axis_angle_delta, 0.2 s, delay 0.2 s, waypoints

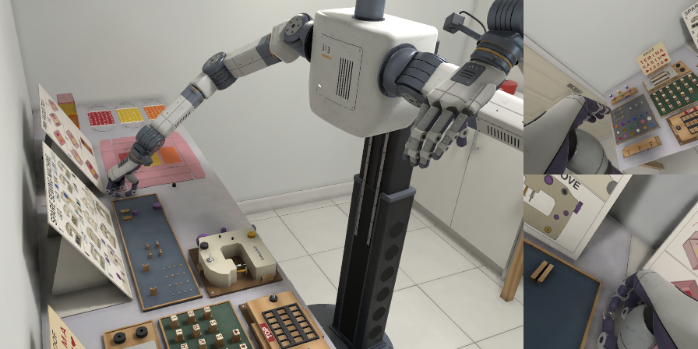R 565 -486 -2, 0 0 -100, 96 -28 0, 5, tips 18 31 107, 18 60 108, 7 44 66, -10 40 59, -21 40 54. L 320 473 535, 0 0 -100, -100 0 0, 96, tips 15 12 123, 21 -106 124, 4 -106 125, -13 -107 122, -28 -104 102. Base. Camera 939 921 859, -48 -74 -48, -85 53 4

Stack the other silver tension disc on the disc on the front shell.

right position: -0.3 2.7 3.6; rotation: -0.22 -0.82 -0.52 0.1; gripper: 0.0; thumb: 0.0 0.3 -0.2; index: 0.1 -0.5 -0.2; middle: 0.0 0.1 -0.1; ring: 0.0 0.1 -0.2; little: 0.0 0.0 -0.1
left position: 0.0 0.0 0.0
base: 0.0 0.0 0.0
